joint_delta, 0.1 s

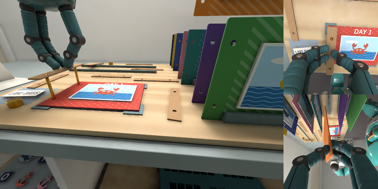R joints 125 93 -73 101 -33 79 33, 461 -178 1050, -10 70 -71, -99 -14 1, 0, tips 0 -8 144, 12 5 146, -12 5 146. L joints 142 90 -107 135 -76 75 -14, 384 235 859, -1 0 -100, 13 -99 0, 3, tips 0 9 145, 12 -11 147, -12 -11 147. Torso joints 344. Base. Head 13 25. Camera 180 21 897, 88 21 -42, 23 -97 0

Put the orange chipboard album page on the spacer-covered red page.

Rt500523486i500481489m500483491 L491498498502490493503497t500494497i500505498m500506498
